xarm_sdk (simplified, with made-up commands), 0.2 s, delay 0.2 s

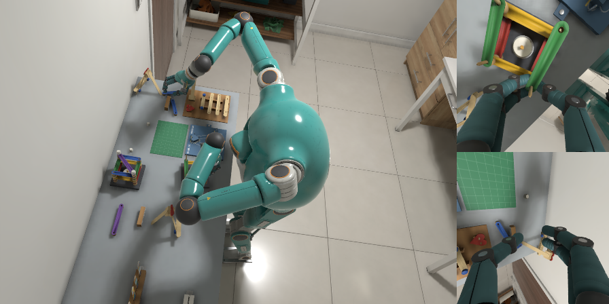R 454 -306 206, 55 -8 -83, 84 0 55, 30, tips 0 -24 146, 12 23 147, -12 22 146. L 271 49 89, 4 2 -100, -90 -43 -4, 3, tips 0 11 144, 12 -9 146, -12 -9 146. Base. Camera 370 858 1421, -12 -57 -81, -99 1 14
right.set_servo_cartesian([453.9, -306.3, 205.8, 146.6, 4.2, 87.5])
right.set_gripper_position(200)
right.move_thumb(0.0, -24.2, 145.8)
right.move_index(11.5, 22.6, 146.5)
right.move_middle(-11.5, 22.5, 146.4)
left.set_servo_cartesian([271.1, 48.8, 89.5, -177.4, -0.2, -64.8])
left.set_gripper_position(23)
left.move_thumb(0.0, 11.4, 144.2)
left.move_index(11.5, -9.4, 146.0)
left.move_middle(-11.5, -8.8, 145.9)
base.move(0.0, 0.0, 0.0)

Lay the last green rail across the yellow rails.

right.set_servo_cartesian([454.0, -306.2, 205.8, 146.6, 4.2, 87.6])
right.move_thumb(0.0, -24.7, 145.9)
right.move_index(11.5, 22.7, 146.5)
right.move_middle(-11.5, 22.6, 146.3)
left.set_servo_cartesian([271.6, 49.5, 68.0, -177.4, -0.2, -64.8])
left.set_gripper_position(0)
left.move_thumb(0.0, -11.5, 131.3)
left.move_index(11.5, 10.6, 136.0)
left.move_middle(-11.5, 10.3, 136.8)
